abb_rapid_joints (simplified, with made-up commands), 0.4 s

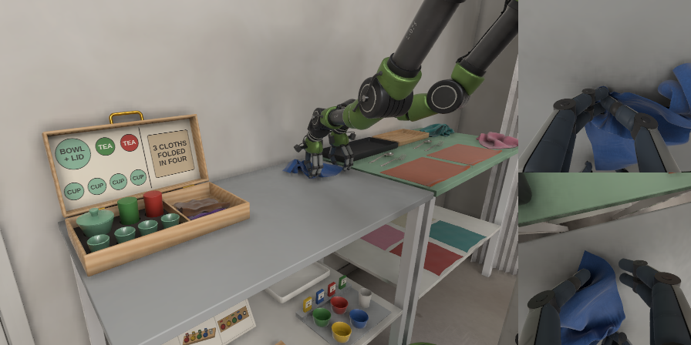R joints -8 23 61 -10 -57 -162, 620 -162 873, -20 0 -98, -97 13 20, 41, tips 0 -30 146, 12 28 147, -12 28 146. L joints -24 29 50 -10 -40 -164, 642 -12 868, -2 0 -100, 97 -23 -2, 0, tips 0 3 145, 12 -4 147, -12 -4 146. Torso joints 768. Base. Camera -183 898 1290, 74 -58 -32, -62 -78 -1
T_ROB_R: MoveAbsJ [-7.6,23.3,60.8,-10.1,-57.1,-161.7], v10, fine, tool0;
T_ROB_R: g_MoveTo 40.7;
T_ROB_R: Set_thumb [0.0,-29.5,145.7];
T_ROB_R: Set_index [11.5,28.1,146.7];
T_ROB_R: Set_middle [-11.5,28.5,146.5];
T_ROB_L: MoveAbsJ [-23.6,28.8,49.6,-9.7,-40.4,-164.1], v10, fine, tool0;
T_ROB_L: g_MoveTo 0.0;
T_ROB_L: Set_thumb [0.0,2.9,144.8];
T_ROB_L: Set_index [11.5,-3.8,146.6];
T_ROB_L: Set_middle [-11.5,-4.4,146.4];
Set_torso [767.9];
Set_base [0.0,0.0,0.0];

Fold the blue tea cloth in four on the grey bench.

T_ROB_R: MoveAbsJ [-7.6,23.4,60.2,-10.0,-57.1,-161.7], v10, fine, tool0;
T_ROB_R: g_MoveTo 43.5;
T_ROB_R: Set_thumb [0.0,-32.4,146.4];
T_ROB_R: Set_index [11.5,28.2,146.6];
T_ROB_R: Set_middle [-11.5,28.8,146.4];
T_ROB_L: MoveAbsJ [-23.8,26.1,54.5,-11.7,-41.5,-161.7], v50, fine, tool0;
T_ROB_L: g_MoveTo 0.2;
T_ROB_L: Set_thumb [0.0,-19.3,131.0];
T_ROB_L: Set_index [11.5,15.0,137.1];
T_ROB_L: Set_middle [-11.5,13.6,137.1];
Set_base [0.0,-0.1,0.0];
